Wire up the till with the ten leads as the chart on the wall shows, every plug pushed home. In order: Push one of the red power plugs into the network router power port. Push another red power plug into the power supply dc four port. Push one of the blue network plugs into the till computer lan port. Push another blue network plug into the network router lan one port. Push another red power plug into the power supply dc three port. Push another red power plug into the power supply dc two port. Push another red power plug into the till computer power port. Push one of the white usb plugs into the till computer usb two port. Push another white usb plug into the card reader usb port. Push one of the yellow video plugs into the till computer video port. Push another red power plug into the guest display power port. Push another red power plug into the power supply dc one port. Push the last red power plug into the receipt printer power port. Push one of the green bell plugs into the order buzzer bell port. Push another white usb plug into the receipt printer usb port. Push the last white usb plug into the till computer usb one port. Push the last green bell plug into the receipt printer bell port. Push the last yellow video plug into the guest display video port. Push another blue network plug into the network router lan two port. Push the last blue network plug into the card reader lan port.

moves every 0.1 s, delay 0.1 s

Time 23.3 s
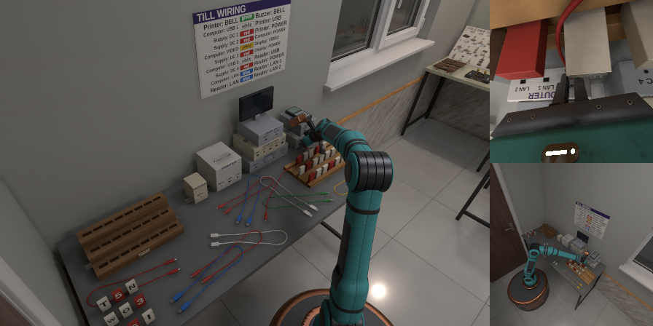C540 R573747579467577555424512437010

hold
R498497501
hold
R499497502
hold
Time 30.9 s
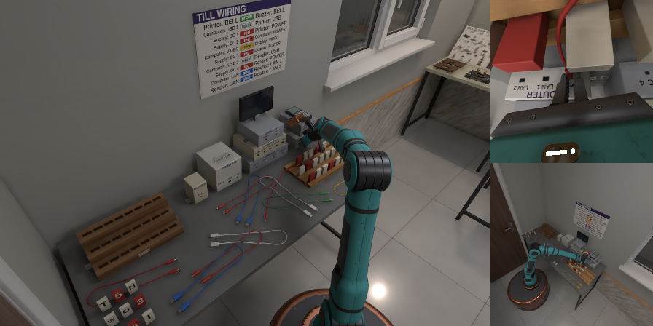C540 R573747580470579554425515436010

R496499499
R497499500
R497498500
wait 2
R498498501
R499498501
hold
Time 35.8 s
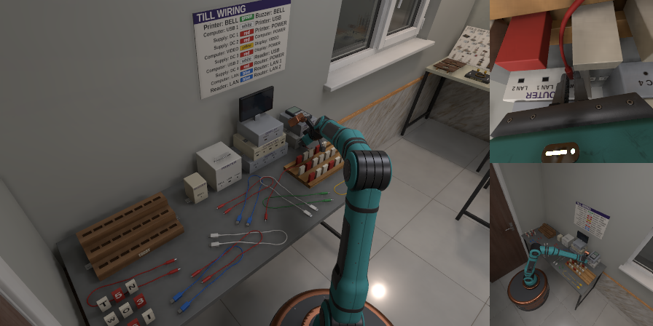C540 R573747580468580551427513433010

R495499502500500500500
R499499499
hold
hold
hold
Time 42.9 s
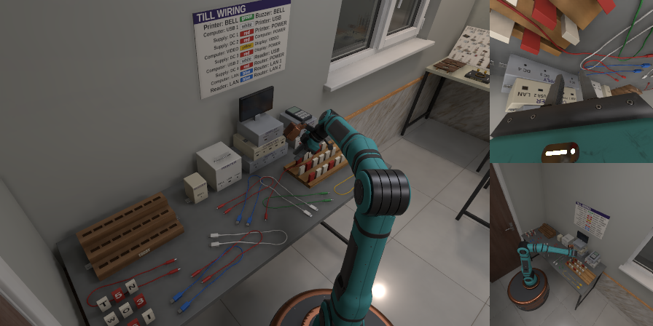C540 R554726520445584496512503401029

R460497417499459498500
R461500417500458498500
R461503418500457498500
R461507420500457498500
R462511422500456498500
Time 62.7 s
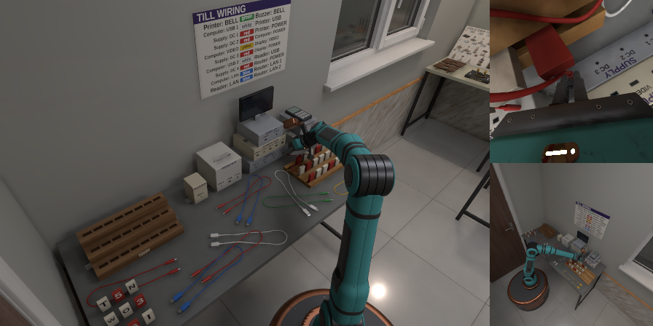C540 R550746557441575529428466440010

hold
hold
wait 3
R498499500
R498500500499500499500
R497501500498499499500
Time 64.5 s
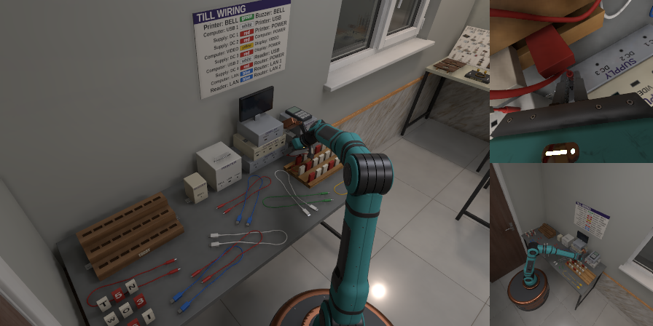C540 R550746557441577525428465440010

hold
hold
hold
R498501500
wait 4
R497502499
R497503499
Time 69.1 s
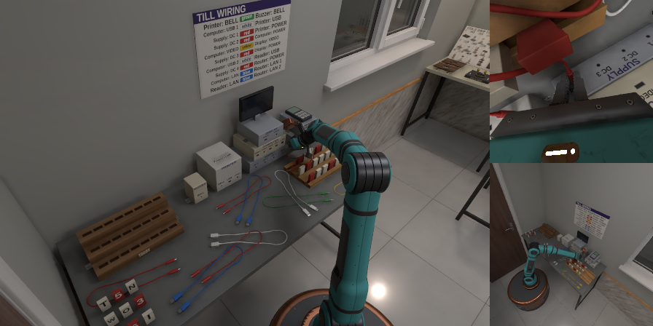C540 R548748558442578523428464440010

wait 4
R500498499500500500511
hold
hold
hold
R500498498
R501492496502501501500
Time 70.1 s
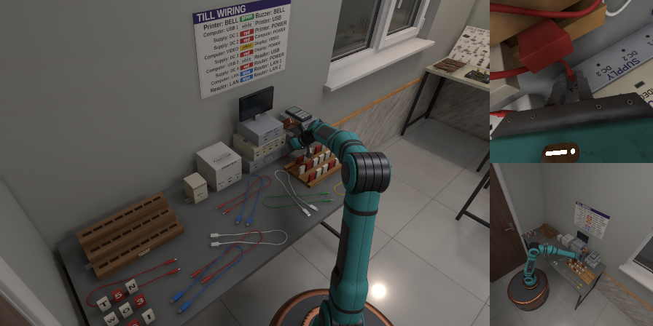C540 R548748558442578523428464440021

R503482493503501501511
R507464487505500498500
R509447480507497494500
R504437469510490490500
R496433458514481487500
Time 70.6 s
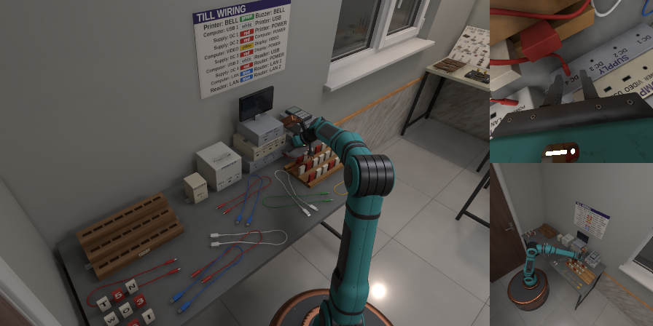C540 R550740556443578526428467439032

R484436446517472487500
R475443438517466489500
R467454433515462493500
R462463428513460496500
R457472425510458499500
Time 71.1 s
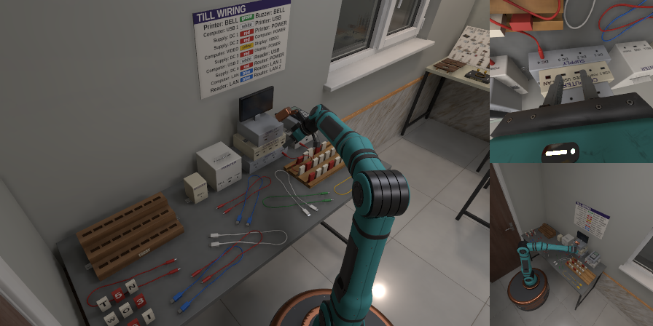C540 R545717537446581523450491414032

R455480423507458501500
R453488423505457502500
R453495422502457502500
R452502423501457503500
R453507423499457503500
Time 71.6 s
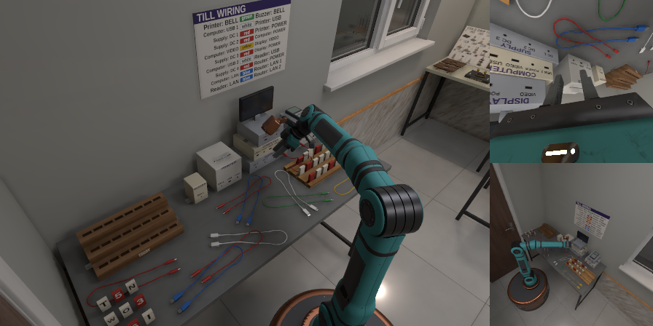C540 R527710505440580497507502400032

R453514425498456503500
R454520426498456503500
R454527428497456502500
R455533431497456502500
R457538436497456502500
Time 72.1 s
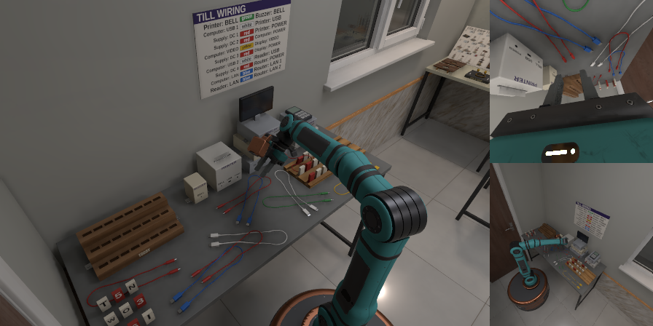C540 R512715480447578468555503416032

R460543443496456502500
R466544453496460501500
R472542466497464501500
R480534479497473500500
R487525489498480500500
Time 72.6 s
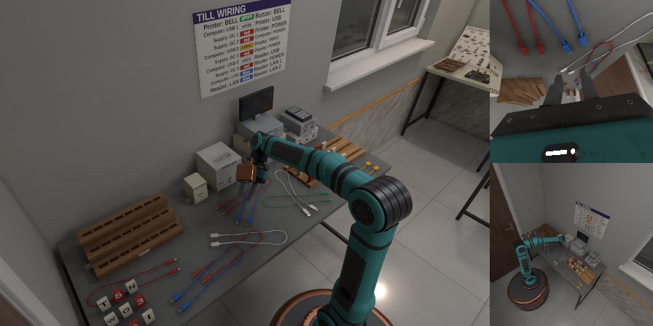C540 R496732459473576441592502460032

hold
R498506498499494500500
R500502499
hold
hold
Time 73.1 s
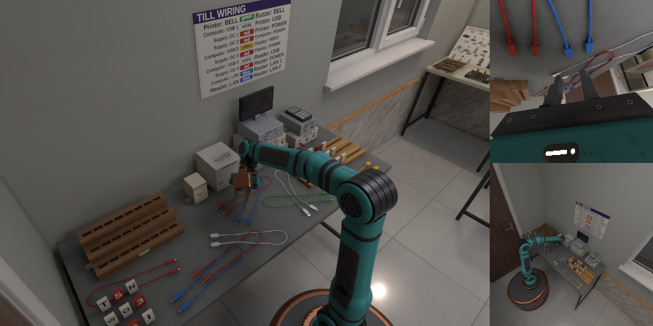C540 R494737457481575437596501473032

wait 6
R501499500
hold
hold
R501503499
R501508498
R500516496500499500500
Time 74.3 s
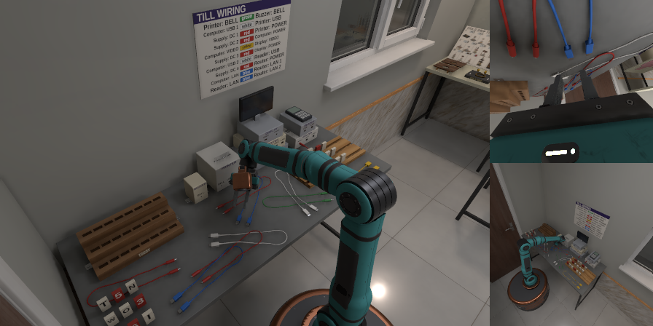C540 R494738457482575437596501473032

R500523494499498500500
R500527494
R500527495
R501524496
R501520497
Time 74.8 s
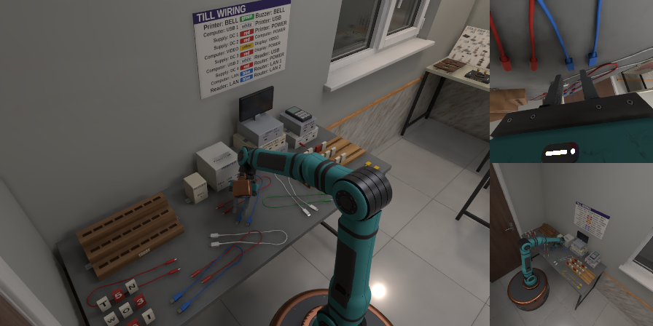C540 R494748456483574435597501475032

R501514499
R500510499
hold
hold
R501500500
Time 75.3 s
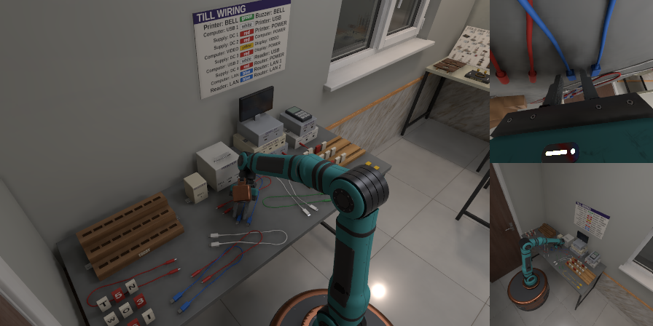C540 R494752455483574435597501475032

R501499500500500500467
hold
hold
hold
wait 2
R501489499
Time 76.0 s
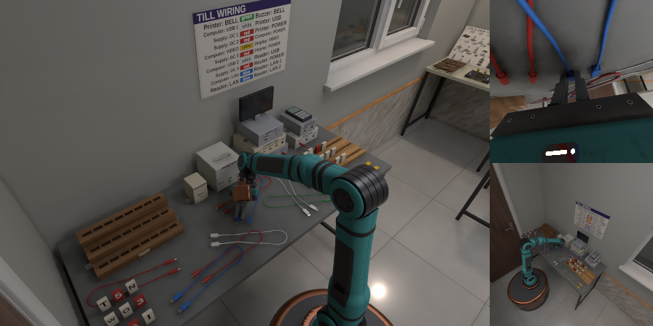C540 R494752455483574435597500475014

R502476498499500500500
R504455496498500501500
R506438495496501501500
R510424498495507502500
R513417502493514502500
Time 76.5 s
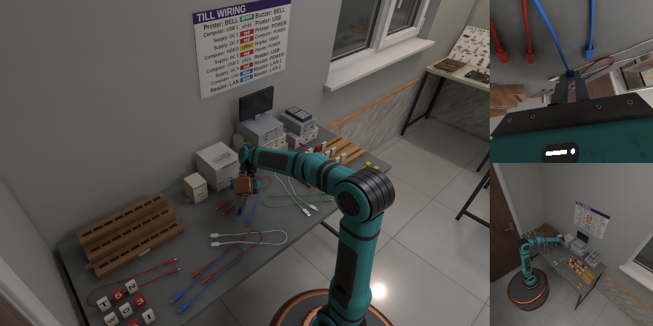C540 R495737455481572434596500473014

R518417514492523503500
R523422527492529504500
R527435544494534504500
R529448557495537504500
R531464567497539503500
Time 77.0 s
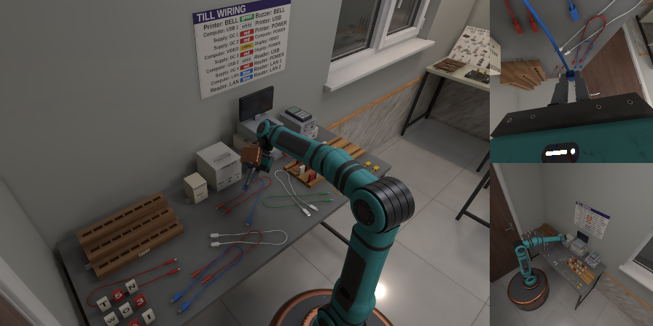C540 R502709465455565439581500441014

R531475572498540502500
R532485574500540500500
R533490573501541500500
R534494572501541499500
R536496571501541499500
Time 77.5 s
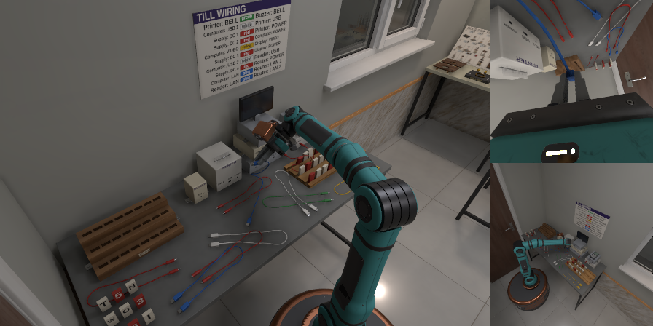C540 R514703493430564468542500409014

R538498570501541499500
R540499568501541499500
R543500566501541498500
R546502565501541498500
R549505563501541497500
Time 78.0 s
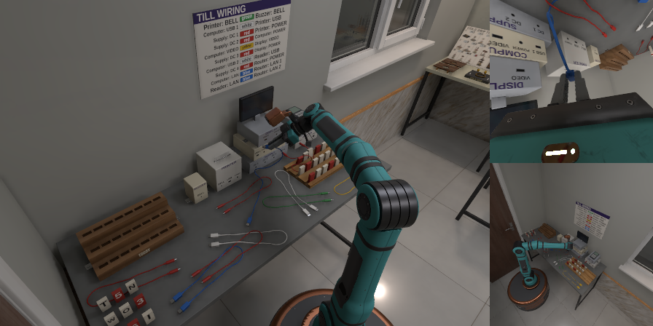C540 R528703518425565506491499400014

R553510561500541497500
R556519557500541496500
R558530551499540495500
R553546543497539494500
R544558535496536493500
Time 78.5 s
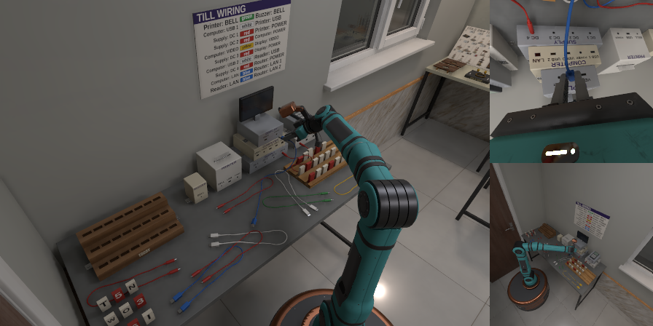C540 R548711540440569540443499418014

R526557530497528494500
R509550527498519495500
R497535522
R491521517
R493511511
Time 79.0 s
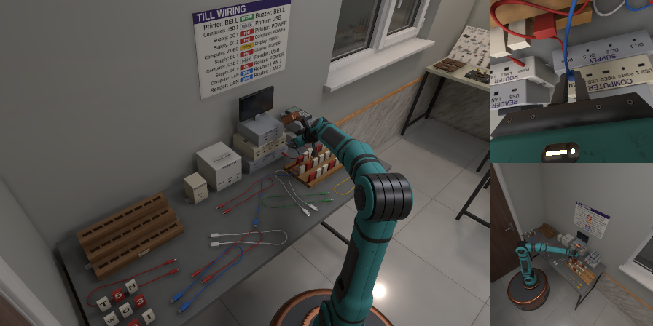C540 R553728549455574551425500434014

R496504505500501500500
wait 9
R499498499
hold
hold
hold
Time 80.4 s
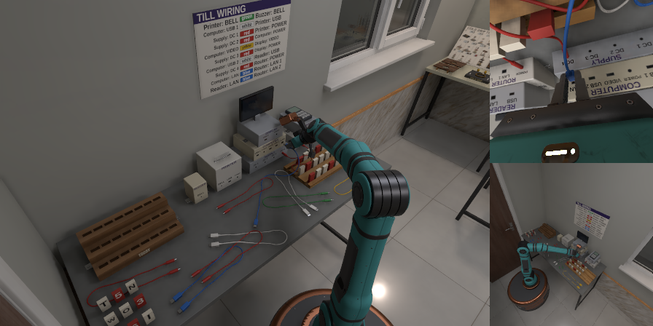C540 R552730551456574551424500435014

R499498499
R498498501
R496498502501501500500
R495498504
R495499504
R495499505
R495499505
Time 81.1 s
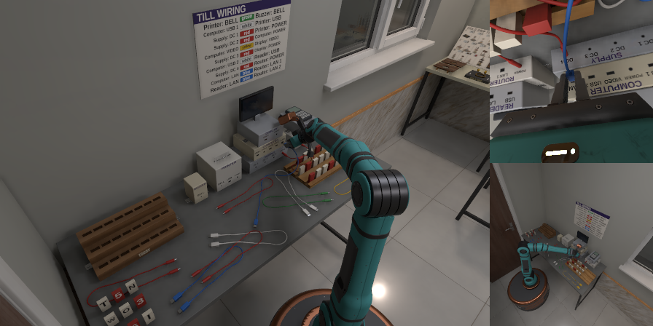C540 R550729553457573552423500436014

R495499505
R495498505
R495498505
R494498506
R494498506
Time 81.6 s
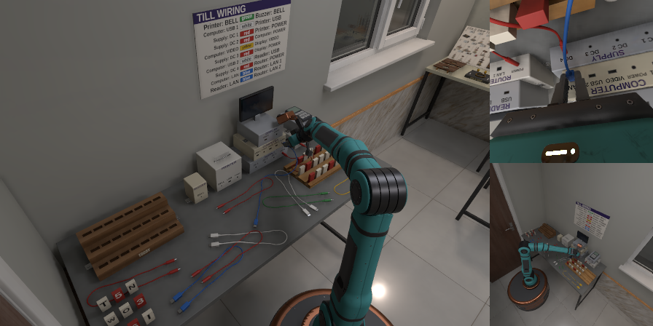C540 R549729555457574552423500436014

R494498506
R493498507
R492499508
R493498507
R492499509
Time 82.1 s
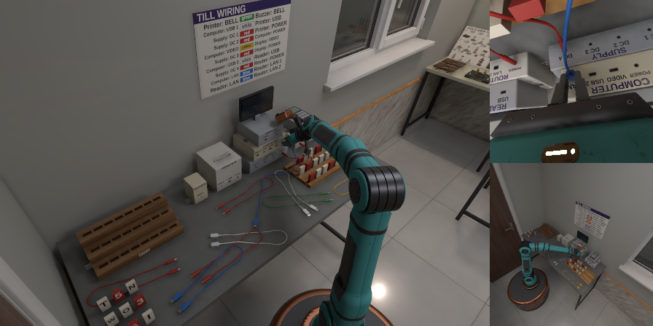C540 R548729556457575551423500436014

R499499499500500500500
R499499499502500501500
hold
hold
hold
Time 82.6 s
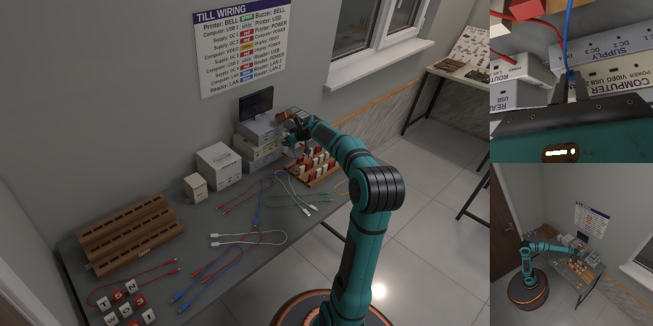C540 R548729556457574551423500436014

hold
R500498499500500500500
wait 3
R499498498500500500511
hold
hold
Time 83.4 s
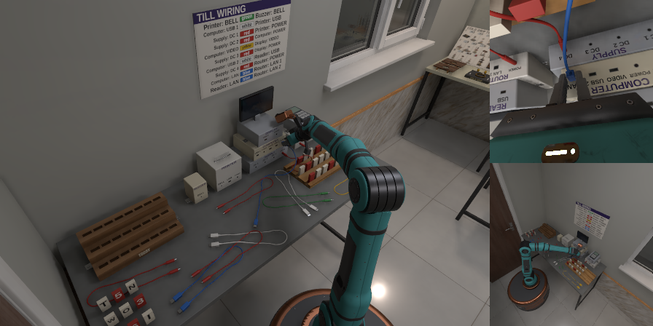C540 R548729556457575551423500436025

R500499499
hold
R503495496501500501500
R506488491502500501508
R508477478502494501500
R507467462501485501500
R501461446500474500500
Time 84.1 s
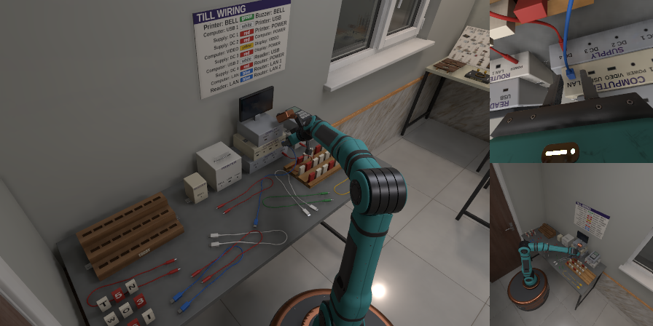C540 R549726553456573551425500434033

R493460432500465500500
R485464424500459500500
R480469418500456500500
R476476416500455500500
R473482415500454500500
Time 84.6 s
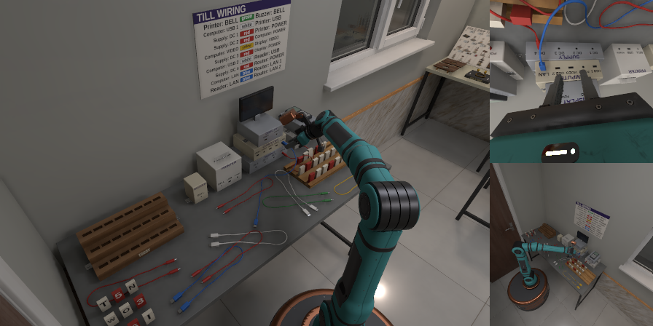C540 R546713527438573527461501408033

R471489415500454500500
R469496416499454500500
R469502417499454500500
R468507419499454500500
R467512422499454499500
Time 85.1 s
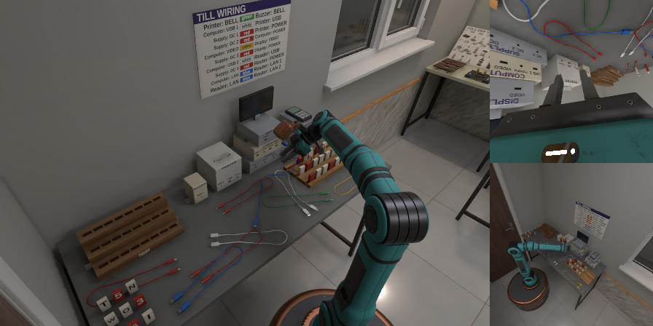C540 R537710499433574493513503401033

R466518425499454499500
R466524428499454499500
R467529432499455499500
R467535438499455500500
R467540444499455500500
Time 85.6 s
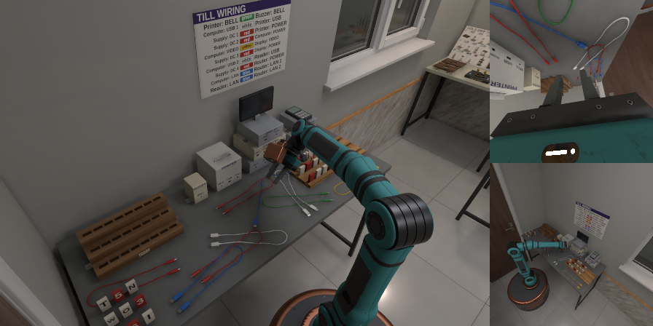C540 R523718469452575455570502429033

R470542454499457500500
R474542466499461499500
R481535478500469499500
R487527488500477499500
R493517494500485500500
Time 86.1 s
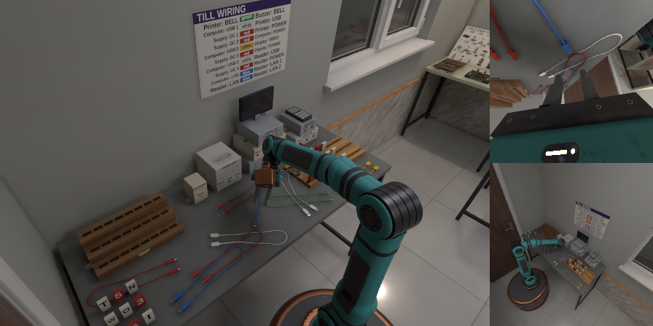C540 R513732455478575438595502469033

hold
hold
hold
R500500500
hold
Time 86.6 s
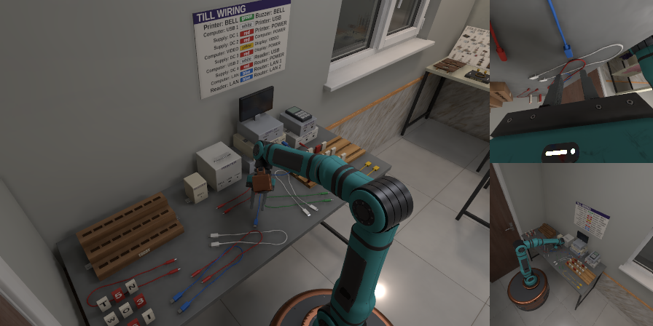C540 R511737454486575435598502481033

hold
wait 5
R502499500
hold
hold
hold
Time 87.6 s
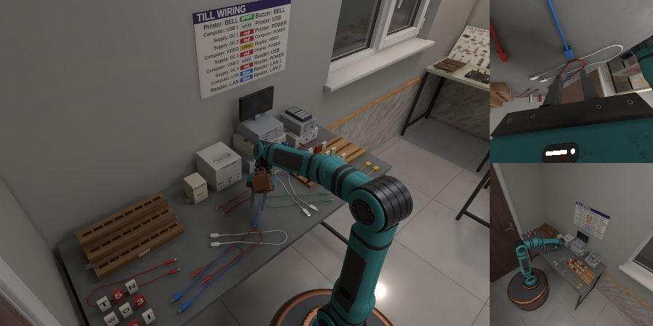C540 R512737454486575435598502481033

R500500499
R500504498
R500509498
R500517495499499499500
R500524493499498499500
R499528493499497499500
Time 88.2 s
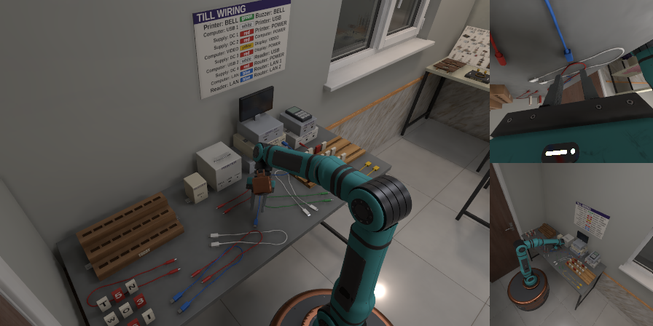C540 R512740453487575435598501482033

R500528494
R500525496
R501520498
R501515499
R501510499
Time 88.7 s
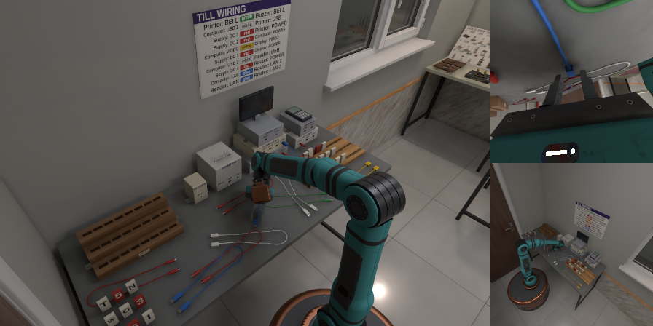C540 R511750452489574434599500484033

R500506499
hold
hold
hold
R501499500500500500467
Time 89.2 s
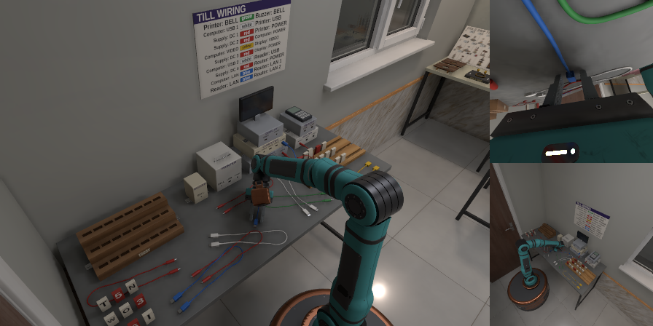C540 R511752452489574434599500484033

hold
hold
hold
hold
hold
R501488500
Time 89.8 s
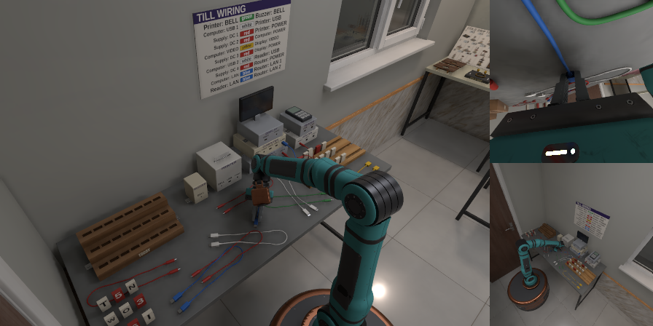C540 R511752452489574434599500484014

R502474500500501500500
R506453503499504500500
R510435505498508500500
R514423509497514501500
R518416512497519501500
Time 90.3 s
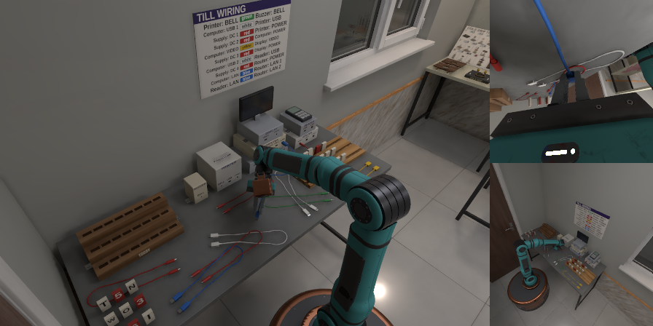C540 R513739453486574434598500479014

R522414515497524501500
R525414518497527502500
R529416521496530502500
R532418524496533502500
R536421527496535503500
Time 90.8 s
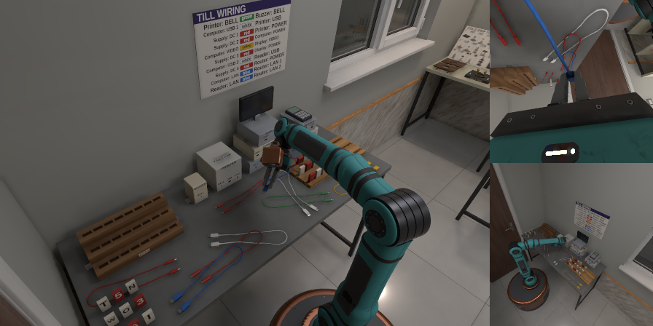C540 R522705461461570440584500445014

R540424531497537503500
R545429535497538504500
R549434539498539503500
R553440542498540503500
R556445545499541503500
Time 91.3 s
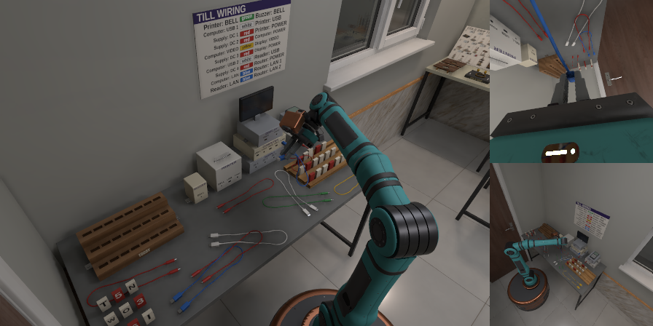C540 R537680473437567460553500415014

R558451548500541503500
R561457551500541503500
R563463554500541503500
R564468557500541502500
R565474560501541501500
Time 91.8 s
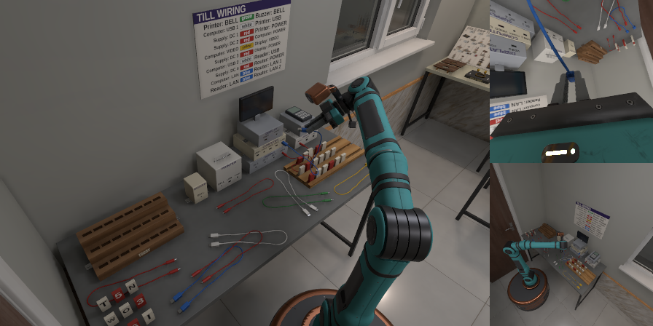C540 R561662494423563501498499400014

R566480563501541501500
R565488566501540500500
R563496568501539500500
R557507571501537499500
R551519573500535498500
